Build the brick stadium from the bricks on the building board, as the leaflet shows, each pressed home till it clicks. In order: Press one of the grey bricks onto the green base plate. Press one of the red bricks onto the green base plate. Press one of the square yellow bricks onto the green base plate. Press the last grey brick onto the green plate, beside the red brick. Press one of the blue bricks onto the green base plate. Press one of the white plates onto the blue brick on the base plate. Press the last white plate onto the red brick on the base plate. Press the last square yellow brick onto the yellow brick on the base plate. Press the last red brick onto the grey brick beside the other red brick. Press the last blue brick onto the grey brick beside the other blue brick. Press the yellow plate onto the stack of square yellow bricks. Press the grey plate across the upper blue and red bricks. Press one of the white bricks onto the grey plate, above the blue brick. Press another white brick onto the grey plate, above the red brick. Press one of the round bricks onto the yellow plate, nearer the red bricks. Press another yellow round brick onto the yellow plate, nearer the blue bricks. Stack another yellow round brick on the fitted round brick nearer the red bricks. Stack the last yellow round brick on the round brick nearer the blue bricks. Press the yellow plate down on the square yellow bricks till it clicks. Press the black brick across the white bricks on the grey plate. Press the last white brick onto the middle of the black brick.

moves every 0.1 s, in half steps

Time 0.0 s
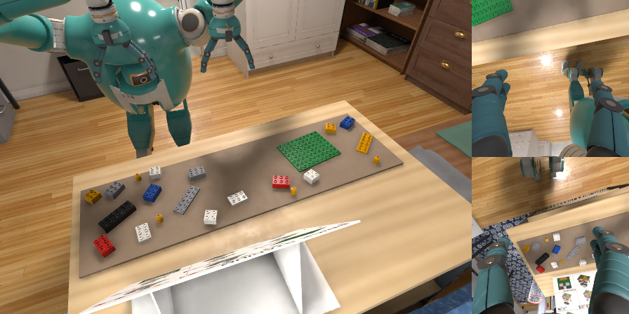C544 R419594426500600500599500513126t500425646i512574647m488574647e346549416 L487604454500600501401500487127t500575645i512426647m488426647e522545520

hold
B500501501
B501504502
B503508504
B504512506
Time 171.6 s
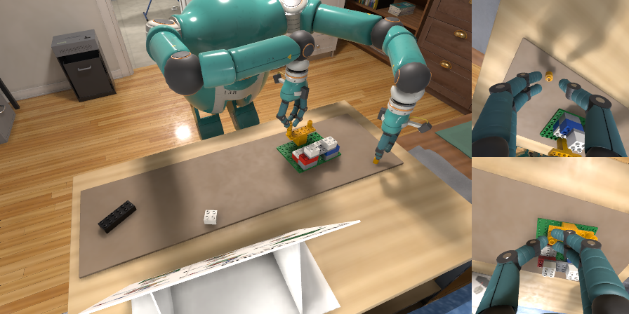C544 R534637424497600497578504563005t500488645i512509646m488510646e466578395 L599649401500600500437500422027t500522645i512479646m488479647e612594474

R500504500
R500504500500496500500
R502504501500470500500
R502504501500440500500
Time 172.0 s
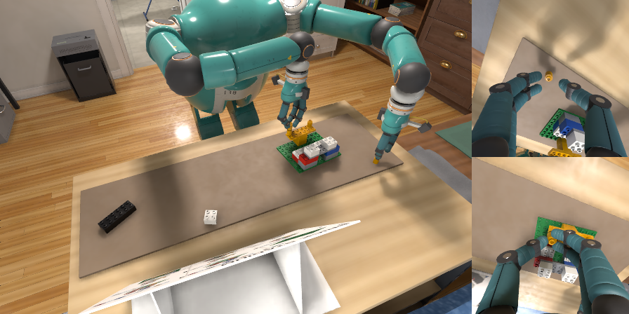C544 R534638424497600497567504574005t500488645i512509646m488510646e467579395 L599649401500600500437500422027t500522645i512479646m488479647e612594474

R500504500500426500500e500498500
R500504500500436500500
R500502500500488500500
R500502500500544500500
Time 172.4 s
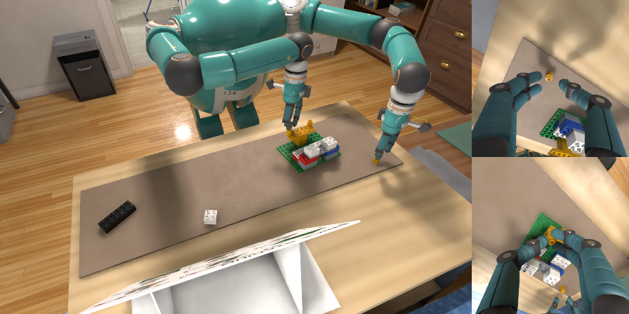C544 R534638424498600496542504591005t500488645i512509646m488510646e466579395 L598649401500600500437500422027t500522645i512479646m488479647e612594474

R500504500500570500500
R500504500500574500500
R498504499500576500500
R498504499500566500500
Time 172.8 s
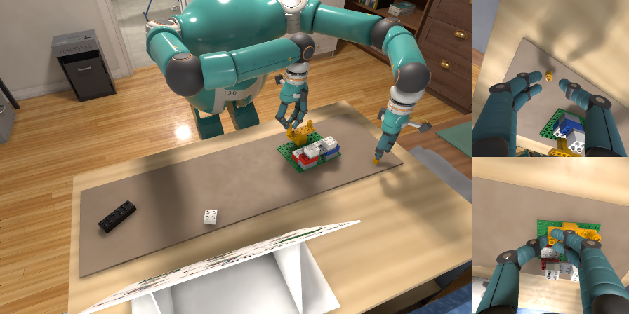C544 R534639424496600498586504550005t500488645i512509646m488510646e467579395 L598649401501600500437500422027t500522645i512479646m488479647e612594474

R501504498500512500500i500495498m500492496e500496500
R501502498500462500500
R500502500500460500500
R500500500
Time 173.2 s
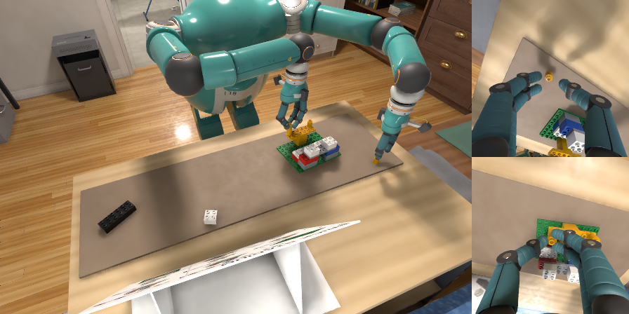C544 R534639424497600497578504562005t500488645i512509646m488510646e467579395 L599649401500600500437500422027t500522645i512479646m488479647e612594474

hold
hold
Rt500504499i500497499m500496499 L498514501500502500500
Rt500501500i500499500m500499500 L495528503
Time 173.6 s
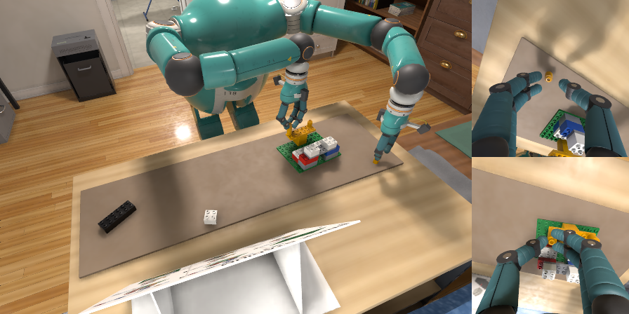C544 R534639424497600497578504563005t500487645i512509646m488510646e467579395 L598651401500600500437500423027t500522645i512479646m488479647e612594474

Rt500499500i500502500m500501500 L495534503
R500498500t500497500i500503500m500503500 L498530501
R500482500t500496500i500504500m500504500 L500518500
R500466500t500491500i500510500m500509500
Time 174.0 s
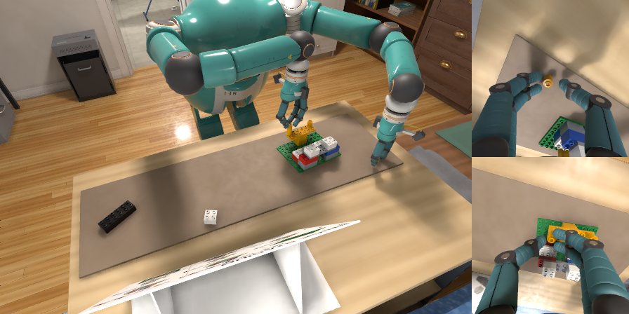C544 R534636424497600497578504563012t500484645i512513646m488513646e467578395 L598656401500600500437500423027t500522645i512479646m488479647e612597474

R500464500t500486500i500516500m500516500
R500472500m500513500
R500486500m500509500
hold
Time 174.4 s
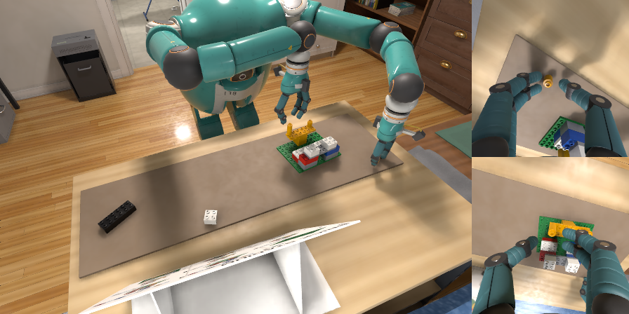C544 R534631424497600497578504563039t500471645i512527646m488527646e466575396 L598656401500600500437500423027t500522645i512479646m488479647e612597474

hold
hold
R484490491500504500500 L500502500t500496500i500504500m500505500
R462480480500512500500 Lt500495500m500506500
R434482463500520500500e427488480 L500502500i500504500m500506500
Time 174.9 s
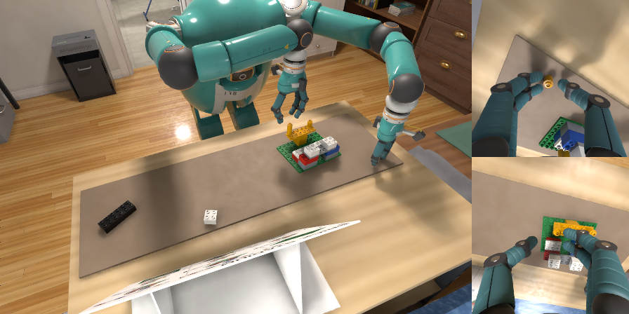C544 R530629422497600497580504559040t500471645i512528646m488528646e462574394 L598657401500600500437500423021t500519645i512481646m488482647e612597474

R412488453500528500500e402488479 Lt500495500i500504500m500506499e500492500
R402492445502532499500e388494483 Lt500495500i500504500m500506499
R398494444502532499500e381494492 Lt500495500i500504500m500506500
R394500443502532501500 Lt500495500i500505500
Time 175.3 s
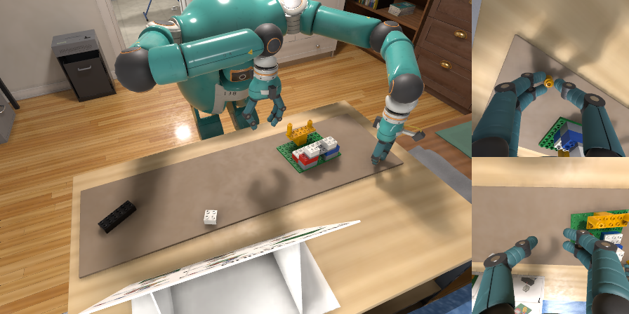C544 R510627411497600499592503540040t500471645i512528646m488528646e439573391 L598657401500600500437500423010t500514645i512485646m488489646e612597474

R396496444500534500500 L500494500t500495500m500504500
R396502444500534500500 L498476501t500499500i500501500m500501500
R396504444500532500500 L493450504t500496498i500503498m500503498
R396504444500532500500 L474430517501498498500t500493496i500506497m500506497
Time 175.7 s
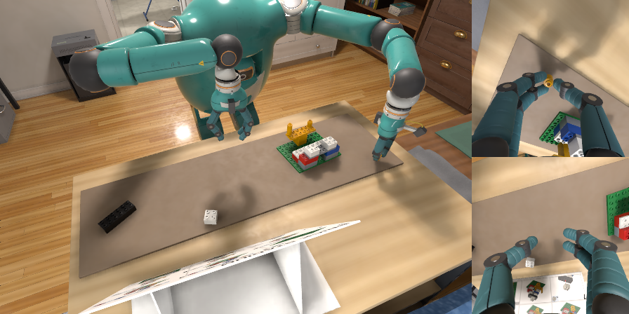C544 R487627398498600500599502516040t500471645i512528646m488528646e413573395 L597651401501600500437500423008t500512646i512486647m488490647e612594474

R396504444500532500500e401490545 L448426534502496499500t500490495i500508497m500507497
R396506444500532500500 L424432550502494499500
R398508444500534500500 L409446560502494499500i500508497
R396510444500534500500 L403462567502494499500i500509497m500503499
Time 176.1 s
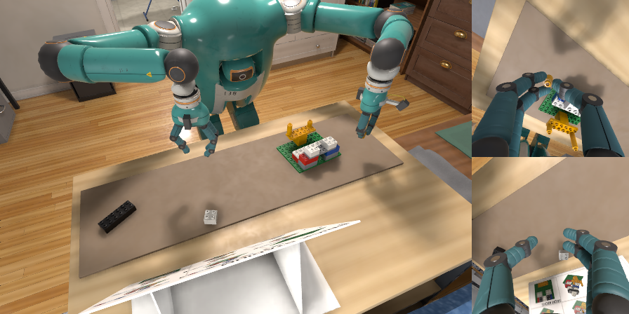C544 R465629385499600500600501491040t500471645i512528646m488528646e393572406 L582637411502600500440501420004t500510644i512486646m488493645e614588477

R396512444498532499500 L398474568504492501500
R396514442498532499500 L398482568504492501500
R398516444499532502500 L401490564504494499500
R398520444499532502500 L417502554504494499500
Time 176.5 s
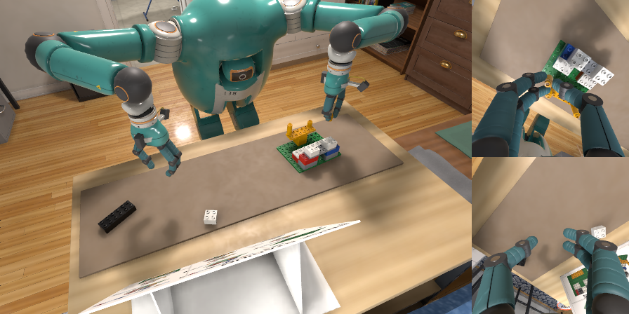C544 R442632373499600501594501467040t500471645i512528646m488528646e381571416 L561633426503600502444503417004t500510645i512487646m488493645e613586475

R398524444498532499500 L435510541504494501500e485498479
R402532445498532499500 L461520524
R407538449498530499500 L483524509
R423546458498524499500 L495520503
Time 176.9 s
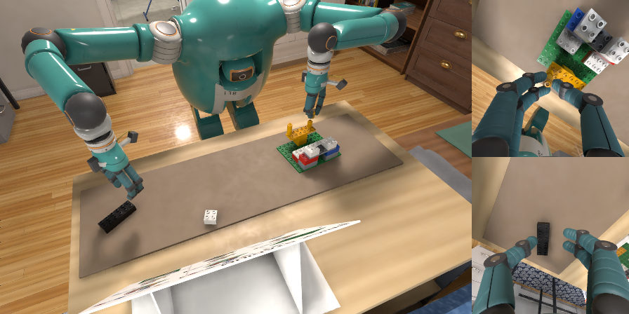C544 R421639361500600500584500446040t500471645i512528646m488528646e376571421 L551636432503600503446504416004t500510645i512487646m488493645e611587472

R443550468498518501500
R470544483499510502500
R490536493
R499520498
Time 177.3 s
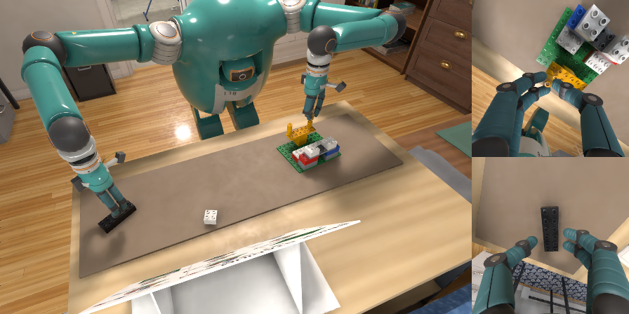C544 R413648357500600500579500439040t500471645i512528646m488528646e376573420 L551637432502600504446504416004t500510645i512487646m488493645e611588472

hold
Lt500493497i500510496m500502499
hold
hold
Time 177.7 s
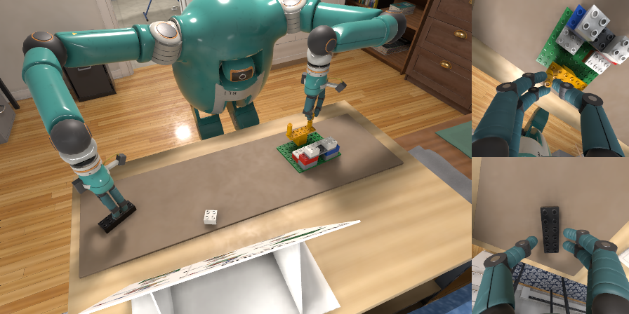C544 R413649357500600500579500439040t500471645i512528646m488528646e376573420 L551637432502600504446504416004t500510645i512487646m488493645e611588472

R500500500 L498504501502500499500
L495510503503500497500
L496510501
L498506499500496500500
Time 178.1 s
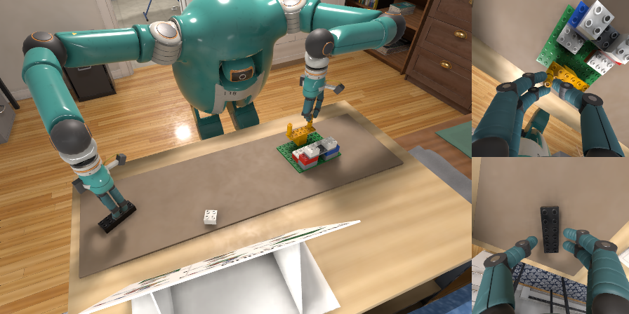C544 R413649357500600500579500439040t500471645i512528646m488528646e376573420 L551639432504600505446506416004t500510645i512487646m488493645e610588471

L501504498502470501500
L501504498502440501500
L501504498500428500500
L502504499500436500500
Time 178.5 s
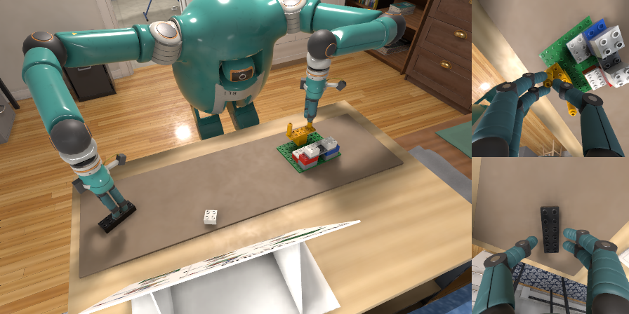C544 R413649357500600500579500439040t500471645i512528646m488528646e376573420 L551639432501600506485506401004t500511645i512487646m488493645e610588471

L502506501500486500500
L499506502500542500500
L497506503500570500500
L497506503500576500500
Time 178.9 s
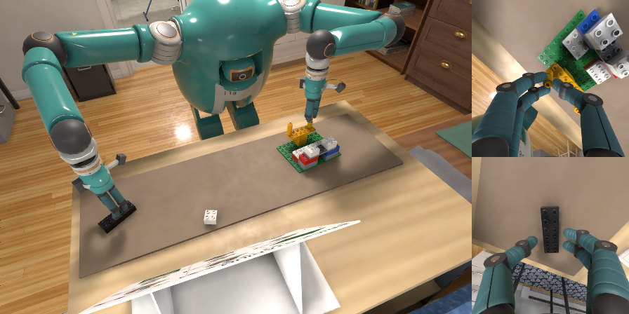C544 R413649357500600500579500439040t500471645i512528646m488528646e376573420 L551639432503600506458506410004t500510644i512487646m488493645e610589471

L499508504500576500500
L499508504500566500500e500500500
L500506500500514500500
L501502498500464500500
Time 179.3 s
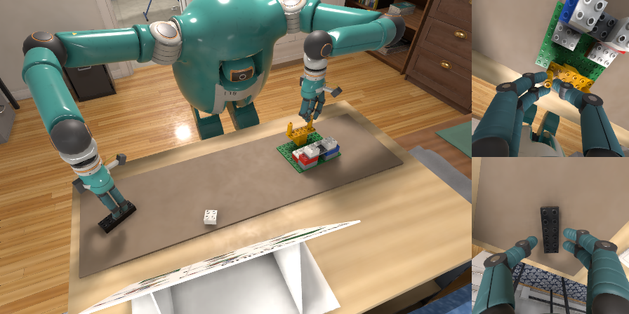C544 R413649357500600500579500439040t500471645i512528646m488528646e376573420 L551640433505600505437506423004t500511645i512487646m488493645e610589470

L501502498500462500500
L498500499
Lm500501500
hold
L500500500
hold
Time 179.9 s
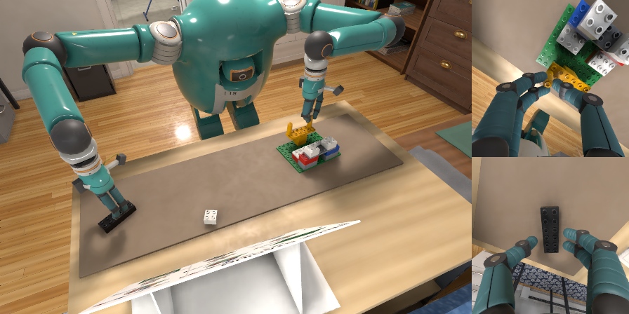C544 R413649357500600500579500439040t500471645i512528646m488528646e376573420 L550640432504600505446507416004t500511645i512487646m488493646e610589470

L500500500499496502500
L502500501494470505500
L504500501488440507500
L504502499490426505500
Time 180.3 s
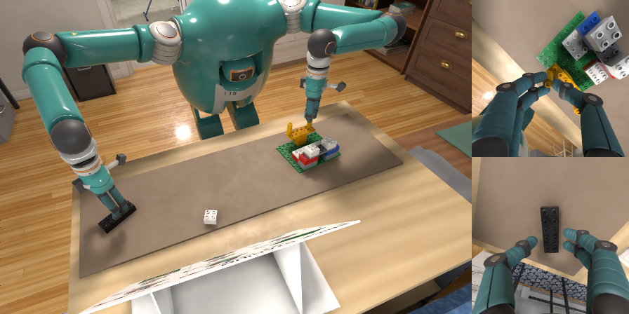C544 R413649357500600500579500439040t500471645i512528646m488528646e376573420 L551640433500600500473500404004t500510645i512487646m488493646e612589473

L502502499497436503500
L501502498500488500500
L498502499500544500500
L498502501500570500500
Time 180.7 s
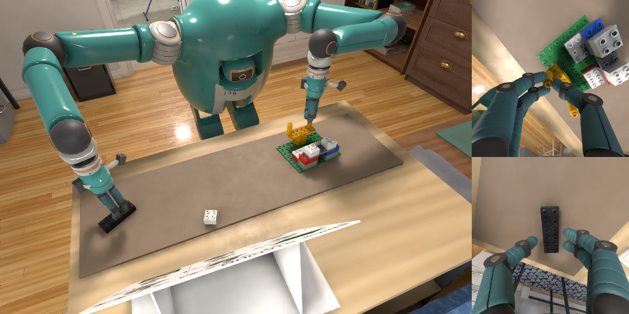C544 R413649357500600500579500439040t500471645i512528646m488528646e376573420 L551640432499600500470500405004t500510645i512487646m488493646e612590474

L499502502500570500500e500496500
L499500502500544500500
L500498500
L500498500
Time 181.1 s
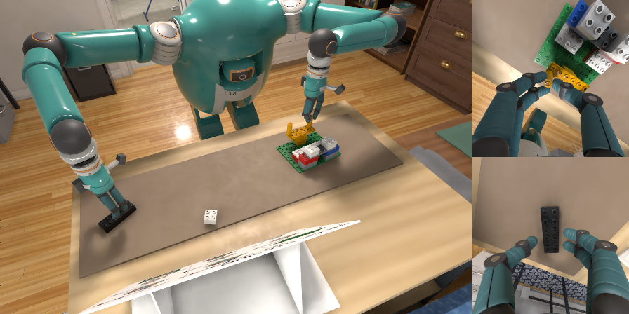C544 R413649357500600500579500439040t500471645i512528646m488528646e376573420 L551640433499600500446500416004t500511645i512487646m488493646e612589474

hold
Li500511495
hold
Lt500494498i500508497m500501500
Lt500498499i500503499
Lt500501500i500499500m500499500
Lt500502500i500498500m500497500
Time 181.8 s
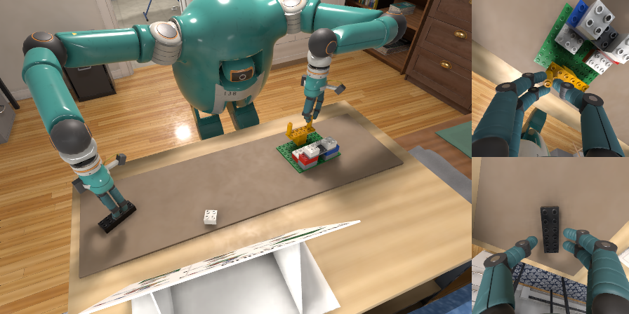C544 R413649357500600500579500439040t500471645i512528646m488528646e376573420 L551640433499600500446500416006t500512645i512486646m488493646e612589474

Lt500503500i500497500m500496500
Lt500504500i500496500m500495500
Lt500505500i500495500m500490500
Lt500505500m500490500
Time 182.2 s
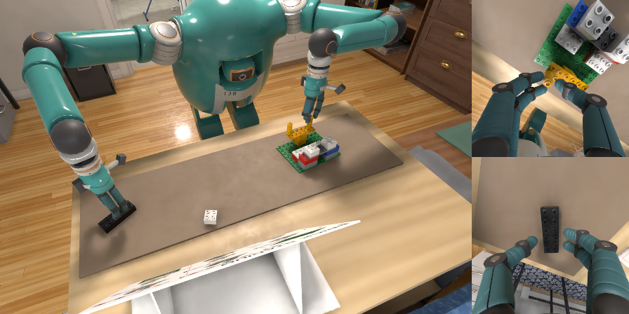C544 R413649357500600500579500439040t500471645i512528646m488528646e376573420 L551640433499600500446500416016t500516645i512481646m488486646e612589474

Li500499500m500494501
Li500501500
Li500502500
hold
L500498500
L500482500
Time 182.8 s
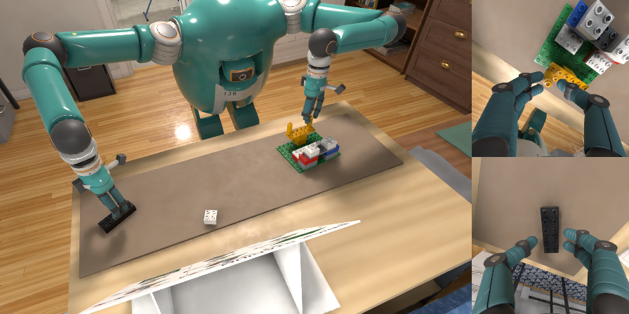C544 R413649357500600500579500439040t500471645i512528646m488528646e376573420 L551640433499600500446500416021t500519645i512482646m488482647e612589474

L500466500
L500464500
L500472500
L500484500
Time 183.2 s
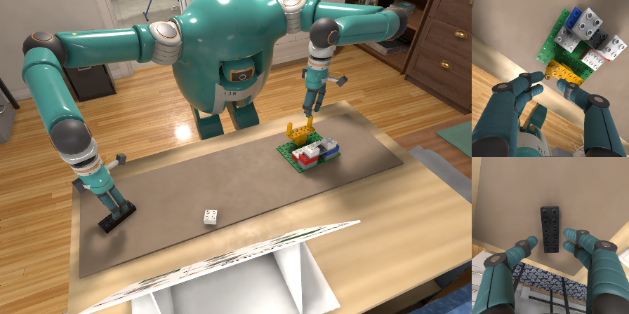C544 R413649357500600500579500439040t500471645i512528646m488528646e376573420 L551633433499600500446500416021t500519645i512482646m488482647e612586474

hold
hold
hold
L496496499500492500500t500496500i500505500m500505500
L495490496500480500500
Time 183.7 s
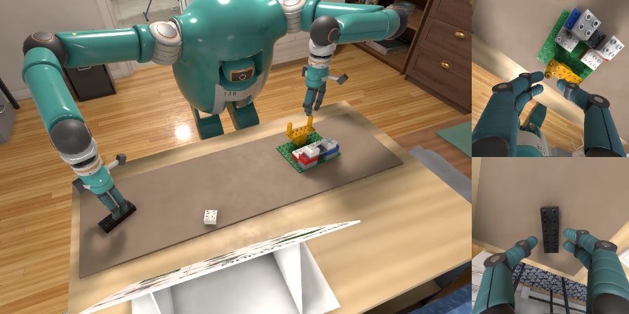C544 R413649357500600500579500439040t500471645i512528646m488528646e376573420 L551632433499600500448500414020t500518645i512483646m488482647e612585474

L492492493500462500500m500505500
L488496490500448500500t500501500i500501500m500501500
L485500487498440499500t500494498i500505498m500505498
L486504485498436499500t500498501i500502500m500502500
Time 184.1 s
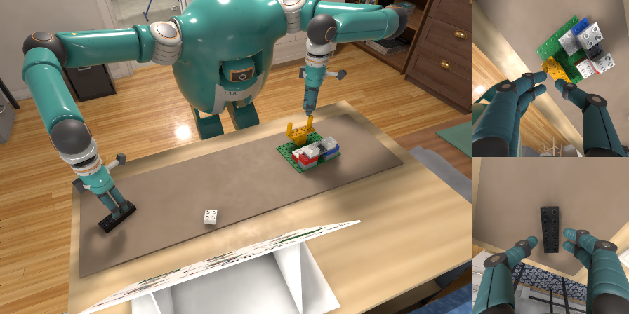C544 R413649357500600500579500439040t500471645i512528646m488528646e376573420 L548631430499600499481499402012t500515645i512487646m488487646e610584471

L486506485500434500500t500495499i500504499m500505499
L485508487500436500500t500490496i500509497m500509497
L486512490500442500500t500501501i500499501m500499501
L488518490500450500500m500497501
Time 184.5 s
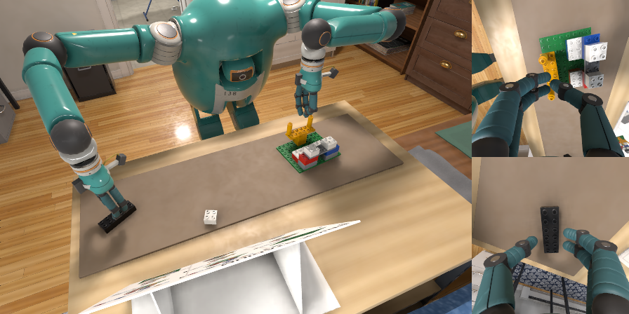C544 R413649357500600500579500439040t500471645i512528646m488528646e376573420 L545633428500600499528499404000t500507643i512493644m488493645e607584468

L492528491500464500500t500506503
L495536494498478499500
L499536498
L500530500500498500500
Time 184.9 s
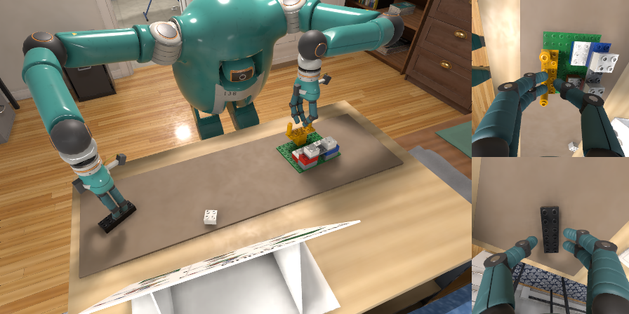C544 R413649357500600500579500439040t500471645i512528646m488528646e376573420 L544639426500600499546499411008t500513646i512488647m488488646e606588466

L500518500
L500506500
hold
hold
hold
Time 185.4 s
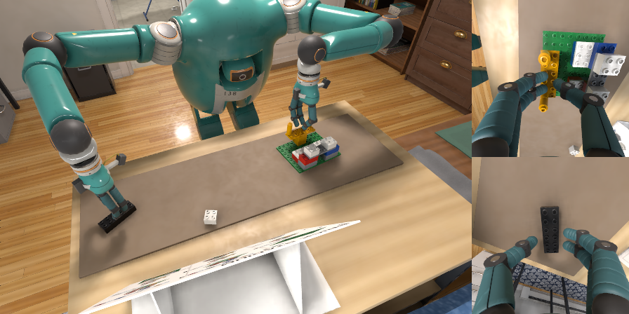C544 R413649357500600500579500439040t500471645i512528646m488528646e376573420 L544642427500600499545499411008t500513646i512488647m488488646e607589466

L499510502502500501500
L499518502503500503500
L499518502
L500514500e501500502
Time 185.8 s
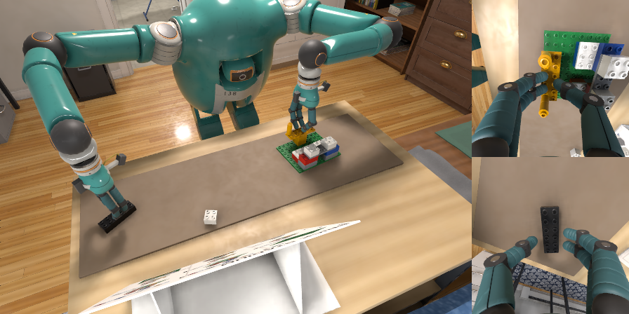C544 R413649357500600500579500439040t500471645i512528646m488528646e376573420 L544644427499600500546501411008t500513646i512488647m488488646e607591467

L498514499
L501518498
L501520498
L501522498m500498501
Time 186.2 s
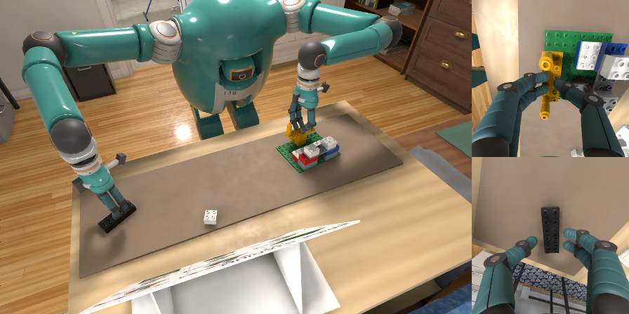C544 R413649357500600500579500439040t500471645i512528646m488528646e376573420 L544645427499600500545501411007t500513646i512489645m488490645e607590467

L501524496i500498502m500497502
L501520496
L501512496i500497503m500496503
L501506496
L501504498i500497503m500496503
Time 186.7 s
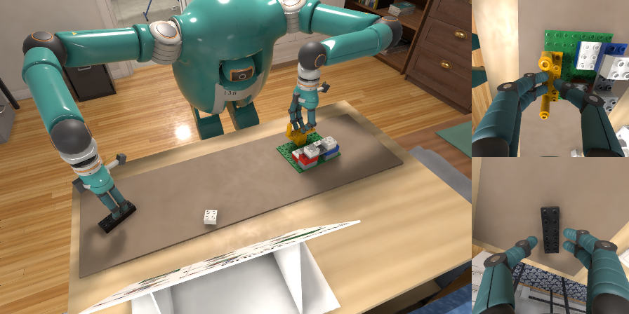C544 R413649357500600500579500439040t500471645i512528646m488528646e376573420 L544645427499600501545501411008t500513646i512489646m488489646e607590467

Li500497503
Li500497502
Lm500496502
R500504500500502500500 L500504500t500499500i500498502m500497502
R500518500 L500490500
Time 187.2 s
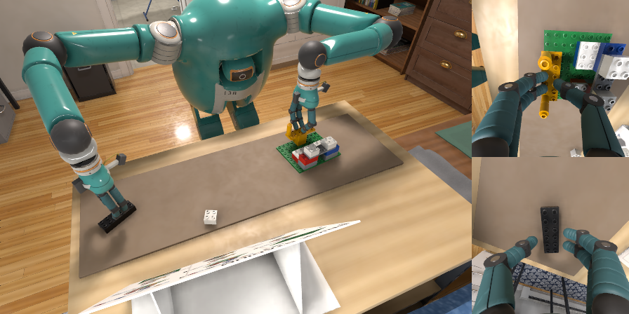C544 R413649357500600500579500439040t500471645i512528646m488528646e376573420 L544645427499600500545501411008t500513646i512488647m488488647e607590467

R500534500499502502500 L500474500i500498501
R501536498 L500466500i500500499m500501499
R500530500 L500470500i500502498m500502498
R500516500 L500484500m500502498
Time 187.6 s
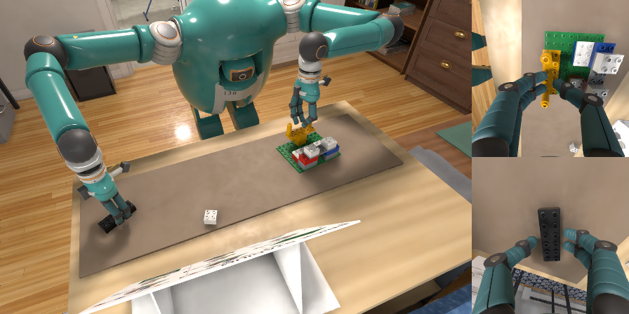C544 R413655357499600500578501438040t500471645i512528646m488528646e377575419 L544640427499600500545501411009t500512645i512487648m488487648e607587467

R500506500 Lm500501499
L500500500
hold
Rt500504500i500496500m500496500 L500496500500502500500
Rt500512500i500489500m500488500 L505480504500506500500
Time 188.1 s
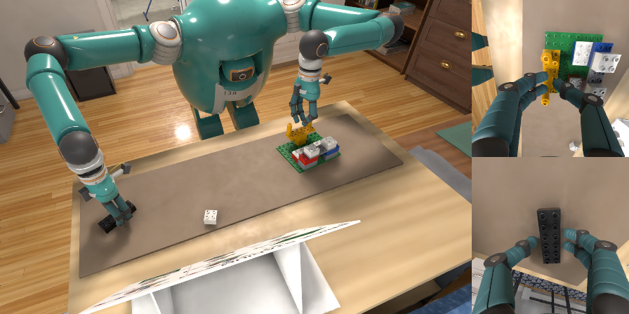C544 R413657357499600500578501438039t500471645i512528646m488527646e377575419 L544638427499600500545501411007t500512645i512489647m488488647e607587467

R500502500i500489500 L513462506500510500500
Rt500502500i500499500m500499500 L529454515500524500500
Rt500509496i500494498m500494497 L543456523500540500500
Rt500519491i500486495m500486494 L555462527500550500500
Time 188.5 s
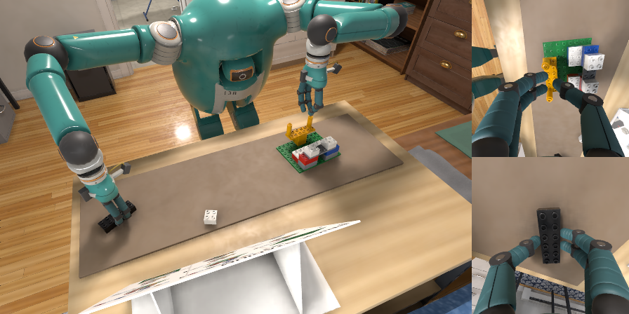C544 R413657357499600500578500438029t500477646i512523647m488522647e377575419 L550629430499600500528500404007t500512645i512489647m488488647e610582472

R500498500t500526487i500480492m500479491 L560470529501552498500
R504476501t500524488m500480492 L562478531501554498500
R513454506498502499500t500525489i500479492m500478492 L562482531500556500500
R542440515498504499500 L564484532500556500500
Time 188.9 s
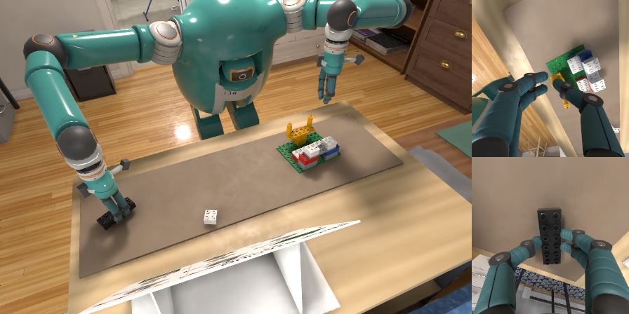C544 R414652357499600499578500437025t500479644i512522646m488522646e376573420 L563623436500600500488500401007t500512645i512489647m488488647e617580485

R576438525501506498500 L564488532500556500500e524488566
R602448535502508499500e518492482 L562492531500558500500
R615460541502510501500 L562494531501558498500
R623466541500510500500 L564494532501556498500
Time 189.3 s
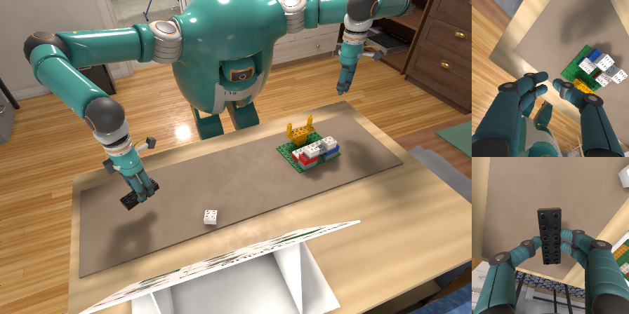C544 R434640364500600499574500433025t500479644i512522646m488522646e380572416 L576621443500600500448500415007t500512645i512489647m488488647e623578499

R623476543500510500500 L564498532500556500500
R625480542501510498500 L562500531500556500500
R627482542501510498500e569504445 L558502528500552500500
R627484544501510498500 L549506523498546499500
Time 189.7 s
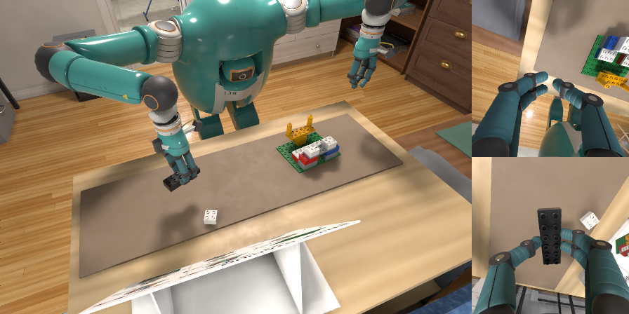C544 R461635373500600499569499428025t500479644i512522646m488522646e392574405 L590621450500600500419500442007t500512645i512489647m488488647e624577514

R627486544501510498500 L540510520498536499500
R625490542501510498500 L525514514501524498500
R625492542500512500500e607502457 L513518506500512500500
R627494542498512499500e613500465 L504514501500504500500
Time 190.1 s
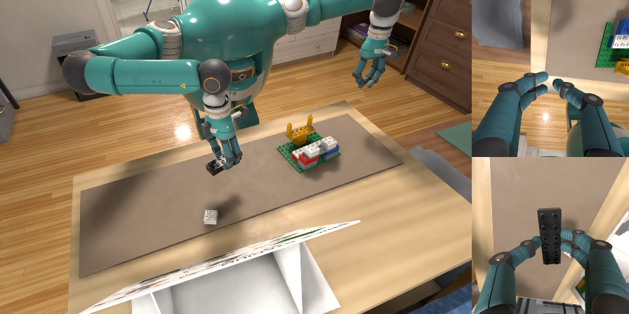C544 R489633383500600498563499422025t500479644i512522646m488522646e414575394 L596624453500600499409500459007t500512645i512489647m488488647e624575521

R627494542499510498500e618496475
R627496542501510498500
R627496542501510498500
R627500544498510499500
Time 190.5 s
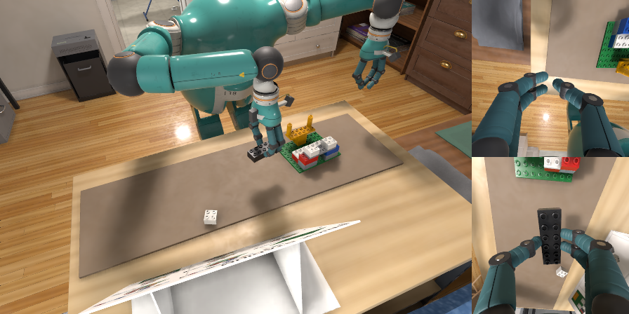C544 R516632393500600498557498418025t500479644i512522646m488522646e441575391 L596625453500600499409500459007t500512645i512489647m488488647e624575521

R627500544499510498500
R623502541499510498500e619496527
R620506540499510498500
R604510535499508498500
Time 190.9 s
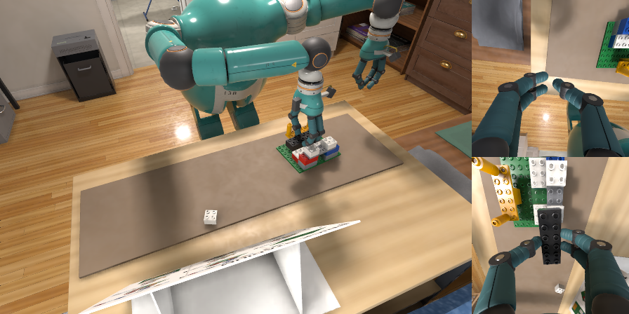C544 R543632402500600497550498413025t500479644i512522646m488522646e468575396 L596624453500600499409500459007t500512645i512489647m488488647e624575521

R581516529499506498500
R550520515
R521526506 L500500500
R504518499
